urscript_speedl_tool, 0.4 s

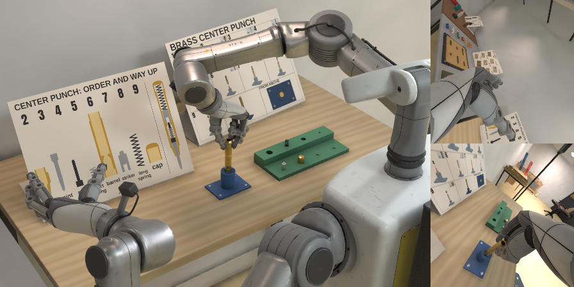R 26 934 1473, 1 100 0, 82 -1 57, 7, tips 17 38 133, 26 62 135, 6 62 134, -11 47 60. L -267 711 1020, -22 -7 97, 97 -13 21, 104, tips 9 10 133, 25 -112 135, 6 -113 135, -11 -113 131. Base. Camera 1072, 0 54 84, 100 1 0

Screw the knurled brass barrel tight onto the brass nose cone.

speedl(in_tool([0.006, 0.000, -0.002, 0.03, 0.02, 2.09]), a=5) # right
rq_move(255) # right
set_thumb([-0.003, 0.002, -0.002]) # right
set_index([0.000, 0.000, 0.000]) # right
set_middle([0.000, 0.000, 0.000]) # right
set_ring([0.000, 0.000, 0.000]) # right
speedl(in_tool([0.000, 0.000, 0.000, 0.00, 0.00, 0.00]), a=5) # left
rq_move(0) # left
set_thumb([0.000, 0.000, 0.000]) # left
set_index([0.000, 0.000, 0.000]) # left
set_middle([0.000, 0.000, 0.000]) # left
set_ring([0.000, 0.000, 0.000]) # left
set_base([0.000, 0.000, 0.000])
